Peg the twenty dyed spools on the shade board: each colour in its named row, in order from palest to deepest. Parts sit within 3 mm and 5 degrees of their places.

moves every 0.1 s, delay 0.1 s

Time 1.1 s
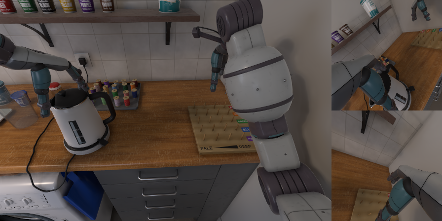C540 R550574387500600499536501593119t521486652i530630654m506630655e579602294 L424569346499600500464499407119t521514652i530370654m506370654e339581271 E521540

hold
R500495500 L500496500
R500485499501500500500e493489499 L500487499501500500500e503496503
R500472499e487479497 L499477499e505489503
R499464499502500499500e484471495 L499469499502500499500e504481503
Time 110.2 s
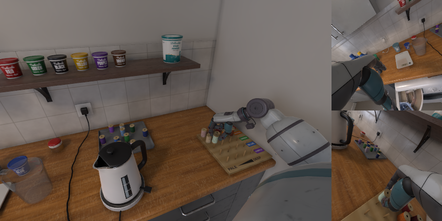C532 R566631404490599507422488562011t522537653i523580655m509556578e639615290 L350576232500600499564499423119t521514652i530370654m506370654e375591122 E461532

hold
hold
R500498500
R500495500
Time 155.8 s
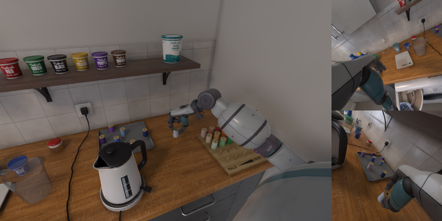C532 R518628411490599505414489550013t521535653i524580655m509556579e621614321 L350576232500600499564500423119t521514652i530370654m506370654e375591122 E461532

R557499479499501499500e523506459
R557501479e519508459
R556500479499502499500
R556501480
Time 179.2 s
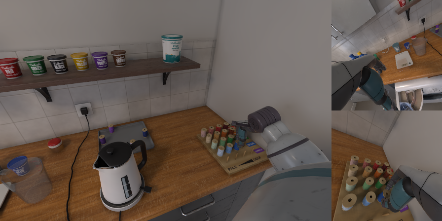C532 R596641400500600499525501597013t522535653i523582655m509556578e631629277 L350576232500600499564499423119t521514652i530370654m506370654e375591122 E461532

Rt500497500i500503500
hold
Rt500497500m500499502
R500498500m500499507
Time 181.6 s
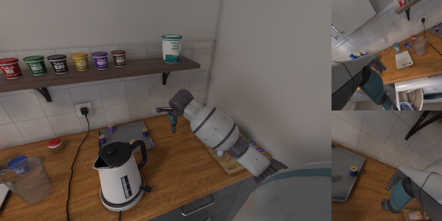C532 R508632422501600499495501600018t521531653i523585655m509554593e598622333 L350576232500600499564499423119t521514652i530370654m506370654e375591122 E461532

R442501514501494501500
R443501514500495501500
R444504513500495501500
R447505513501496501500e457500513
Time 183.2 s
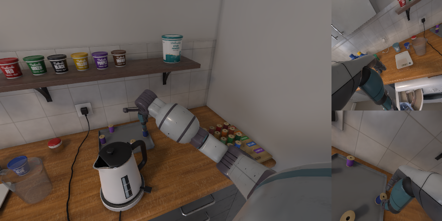C532 R470637431501600500484501599018t521531653i523585655m509554593e567620348 L350576232500600499564499423119t521514652i530370654m506370654e375591122 E461532

Re516477512
hold
hold
hold
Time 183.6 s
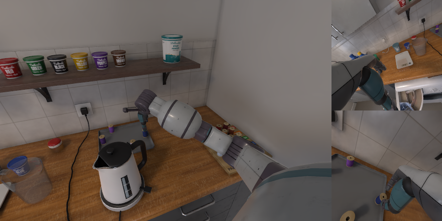C532 R470637431500600499484501599018t521531653i523585655m509554593e573611353 L350576232500600499564499423119t521514652i530370654m506370654e375591122 E461532

hold
hold
R500500500500499500500
R501503500
R501509500
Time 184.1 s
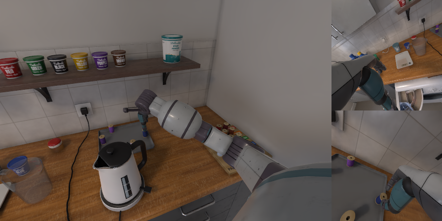C532 R470637431500600499483501599018t521531653i523585655m509554593e573611353 L350576232500600499564499423119t521514652i530370654m506370654e375591122 E461532

R501515500
R501517500
R500514500
R500507500
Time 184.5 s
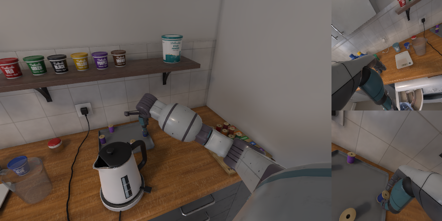C532 R470643431500600499483501599018t521531653i523585655m509554593e574613351 L350576232500600499564499423119t521514652i530370654m506370654e375591122 E461532

hold
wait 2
Ri500499500
R499500500500501500500t500504500i500495500
hold
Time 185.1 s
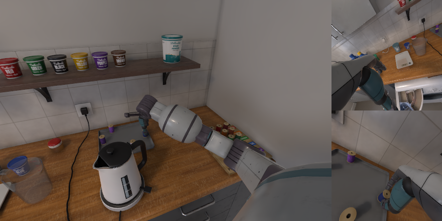C532 R470644431500600499483501599018t521531653i523585655m509554593e574614351 L350576232500600499564499423119t521514652i530370654m506370654e375591122 E461532

Ri501495500
Rt500503500i501494500
R500497500t500501500i500497499
R500482500t501505499i501494498m500500498
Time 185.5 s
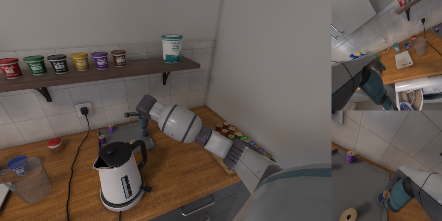C532 R470644431500600499484501599013t521534653i523579655m509554593e573614351 L350576232500600499564499423119t521514652i530370654m506370654e375591122 E461532

R502465499t501509498i501492497m500499496e501486509
R510452498t501510498i501491498e508481510
R521452495500501500500t501511498i501491498m500500496e516480508
R534459492499502500500m500500496
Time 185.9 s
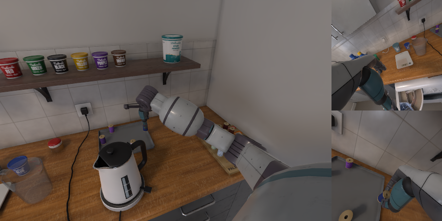C532 R472630431500600500484500599011t521535653i523579654m509553589e575609354 L350576232500600499564499423119t521514652i530370654m506370654e375591122 E461532

R545468490499503500500m500500496
R552478489499504500500m500500496
R555483489499504500500
R556487489499505500500m500500496
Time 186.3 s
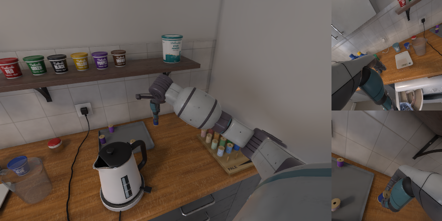C532 R490617427499600500489500599011t521535653i523579655m509554584e589602353 L350576232500600499564499423119t521514652i530370654m506370654e375591122 E461532

R556489489499505500500
R556492489499505499500m500500496e554469481
R555494490499505499500
R548495491499505499500m500501498
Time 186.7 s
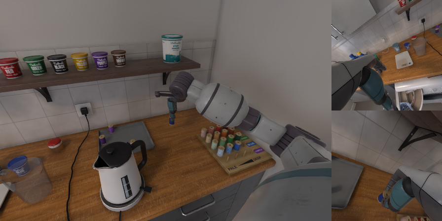C532 R512613422500600500495500600011t521535653i523579655m509554580e610593346 L350576232500600499564500423119t521514652i530370654m506370654e375591122 E461532

R538497492499504500500
R532498494499503500500e530476483
R532498495500503500500e522497480
R536498494500504499500e513526475
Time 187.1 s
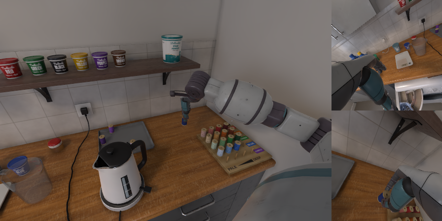C532 R530611419499600500501500600011t521535653i523579655m509555579e629580336 L350576232500600499564500423119t521514652i530370654m506370654e375591122 E461532

R540499493499504499500e507542472
R546499492499505499500e508539469
R552500491500505499500e512532465
R556500490500506499500e513528463
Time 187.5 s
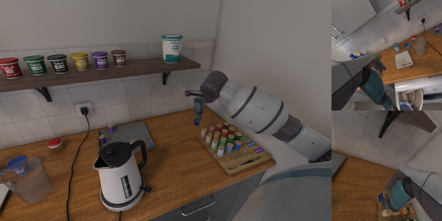C532 R548611416499600500507500600011t521535653i523579655m509555579e632596323 L350576232500600499564500423119t521514652i530370654m506370654e375591121 E461532

R558501490500506499500e511526463
R558501491500506499500
R557502491500506499500
R557505490499505499500
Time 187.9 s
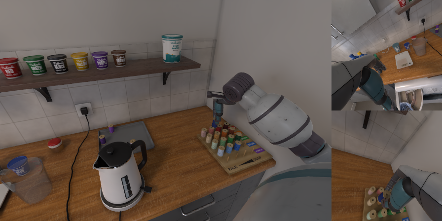C532 R568611412498600500514500599011t521535653i523579655m509555579e636604311 L350576232500600499564500423119t521514652i530370654m506370654e375591122 E461532

R557507490499505499500
R556510490499505499500t502510498m500501500e506514466
R555513491500505499500
R551520492500504499500
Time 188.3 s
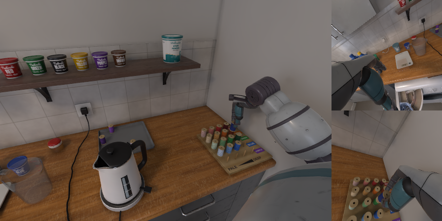C532 R591614408498600499521501598011t521535653i523579655m509555579e638613297 L350576232500600499564500423119t521514652i530370654m506370654e375591122 E461532

R547529492500503499500
R535531494500502499500
R520529497
R508520499
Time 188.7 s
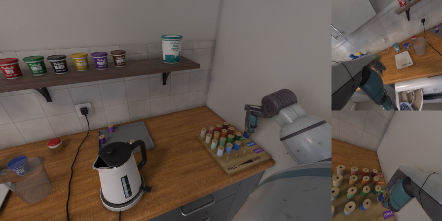C532 R607625406499600499524501597011t521535653i523579655m509556579e638619284 L350576232500600499564499423119t521514652i530370654m506370654e375591122 E461532

R502510500
hold
hold
hold
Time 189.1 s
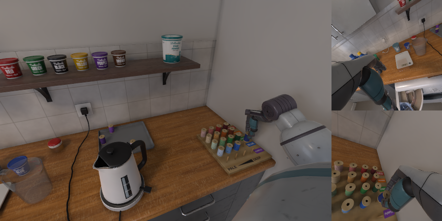C532 R609629405499600500525501597011t521535653i523579655m509556579e637621281 L350576232500600499564499423119t521514652i530370654m506370654e375591122 E461532

R499500501498500499500
R498501501497500499500
R498501501497500500500
R499503501
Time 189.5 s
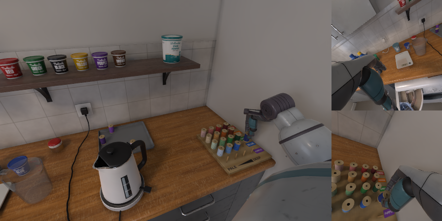C532 R608629406500600497525503597011t521535653i523579655m509556579e638620282 L350576232500600499564499423119t521514652i530370654m506370654e375591122 E461532

R500504501
R500506500
R500505499
hold
